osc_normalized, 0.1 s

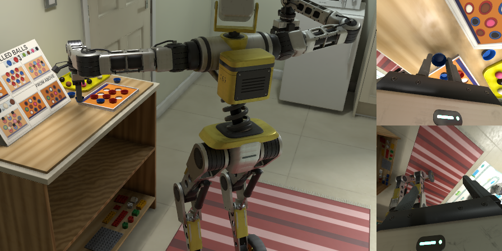R 279 -395 244, 0 0 -100, 0 -100 0, 110. L 377 522 81, 0 0 -100, 100 -9 0, 34. Base. Camera -1310 759 851, 80 -35 -48, -38 -92 4

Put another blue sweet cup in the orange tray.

[0.000, 0.000, 0.000, 0.000, 0.000, 0.000, -1.00, 0.107, -0.098, 0.001, 0.006, 0.012, -0.021, 0.41, 0.000, 0.000, 0.000]
